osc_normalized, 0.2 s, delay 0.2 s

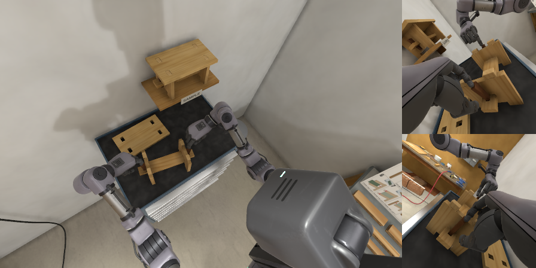R 532 -185 139, 6 31 -95, 18 93 32, 17, tips 15 25 124, 22 69 126, 5 44 74, -11 40 66, -27 38 59. L 624 77 139, 2 -30 -95, -3 95 -30, 17, tips 15 -24 124, 23 -70 125, 5 -44 74, -11 -40 66, -27 -38 59. Base. Camera 298 130 1001, 25 -40 -88, -71 -70 11

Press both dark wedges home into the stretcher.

[-0.008, -0.001, -0.016, 0.000, 0.000, 0.000, 0.67, 0.000, 0.000, 0.000, 0.000, 0.000, 0.000, 0.000, 0.000, 0.000, 0.000, 0.000, 0.000, 0.000, 0.000, 0.000, 0.000, 0.003, -0.004, 0.000, 0.000, 0.000, 0.67, 0.000, 0.000, 0.000, 0.003, 0.006, -0.002, 0.000, 0.000, 0.000, 0.000, 0.000, 0.000, 0.000, 0.000, 0.000, 0.000, 0.000, 0.000]
